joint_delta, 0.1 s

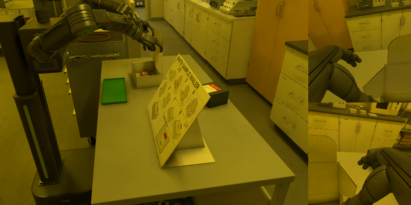R joints 129 39 -124 111 66 -52 121, 585 -108 228, 26 45 -86, 89 -45 3, 75, tips 12 -4 104, 20 83 106, 5 83 106, -9 34 56, -18 33 50. L joints 125 53 -120 109 69 -48 99, 593 183 228, 23 -46 -86, -92 -38 -4, 75, tips 12 5 104, 20 -83 106, 5 -83 105, -8 -34 56, -18 -33 50. Torso joints 694. Base. Camera 404 -1365 621, 12 86 -49, 99 -15 -2

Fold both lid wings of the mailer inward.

R491512495455563594319499t500500500i500499500m500500500l500500500 L485498508448607567292499t500499500i500500500m500500500r500500499l500500500 B500500500
